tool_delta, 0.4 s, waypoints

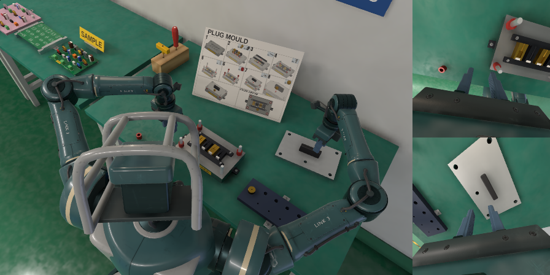R 423 822 607, 0 100 -1, 73 1 68, 32. L -119 831 695, 3 100 2, 78 -1 -63, 36. Base. Camera 944, 2 79 61, 100 -2 0

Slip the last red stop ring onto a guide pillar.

R530533541499500464500 L445385527500499500500 B500500500
